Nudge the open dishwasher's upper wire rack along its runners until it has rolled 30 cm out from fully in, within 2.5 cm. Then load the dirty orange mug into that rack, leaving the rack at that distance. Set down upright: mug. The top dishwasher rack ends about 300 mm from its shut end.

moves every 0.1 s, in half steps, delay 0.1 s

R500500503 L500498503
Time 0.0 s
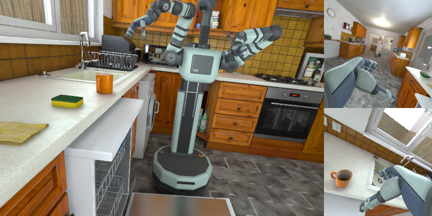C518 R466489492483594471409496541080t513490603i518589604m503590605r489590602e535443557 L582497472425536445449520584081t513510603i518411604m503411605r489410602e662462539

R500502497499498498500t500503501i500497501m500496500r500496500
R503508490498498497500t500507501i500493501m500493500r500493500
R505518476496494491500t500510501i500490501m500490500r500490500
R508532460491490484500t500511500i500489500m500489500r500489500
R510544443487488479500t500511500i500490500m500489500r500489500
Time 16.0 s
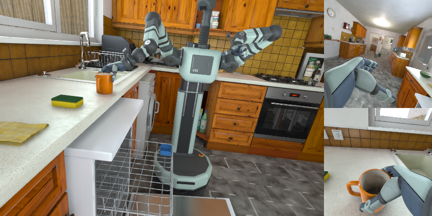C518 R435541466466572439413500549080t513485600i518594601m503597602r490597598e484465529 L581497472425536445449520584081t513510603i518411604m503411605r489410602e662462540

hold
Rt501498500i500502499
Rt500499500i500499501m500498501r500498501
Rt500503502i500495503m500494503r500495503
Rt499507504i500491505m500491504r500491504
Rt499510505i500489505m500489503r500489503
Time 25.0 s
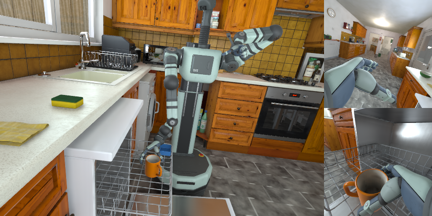C518 R501642456519570431404500473080t513479598i518603595m503600600r489599597e518544509 L582497472425536445449520584081t513510603i518411604m503411605r489410602e662462539

R491458529t499499499i500498501m500501499e497460482
R492448533i500498502
R489432535i500498502
R488420538
R490412537i500499501
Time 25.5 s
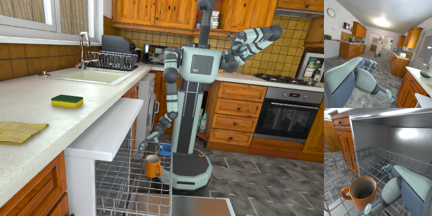C518 R499628464519570431404500473080t512477596i518602596m503602598r489602595e514529504 L582497472425536445449520584081t513510603i518411604m503411605r489410602e662462539

R492416533
R493428528e488444494
R495442524
R495460516
R497476510
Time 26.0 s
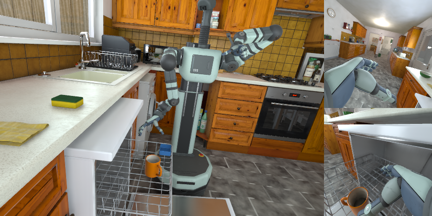C518 R497609471519570431404500473080t512477596i518601597m503602598r489602595e510515502 L582497472425536445449520584081t513510603i518411604m503411605r489410602e662462539

R499488506
hold
hold
hold
hold
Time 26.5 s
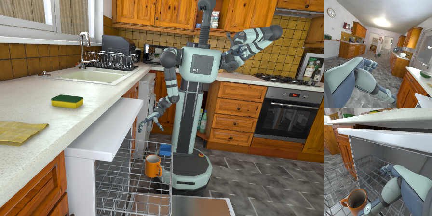C518 R497607472519570431404500473080t512477596i518601597m503602598r489602595e510514502 L582497472425536445449520584081t513510603i518411604m503411605r489410602e662462539

hold
R500500503
hold
hold
hold
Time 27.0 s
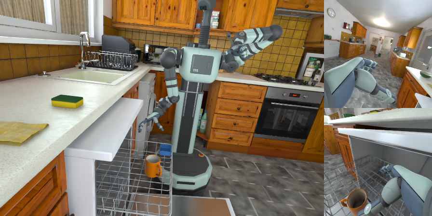C518 R497607472519570431404500473080t512477596i518601597m503602598r489602595e510514502 L582497472425536445449520584081t513510603i518411604m503411605r489410602e662462539

done
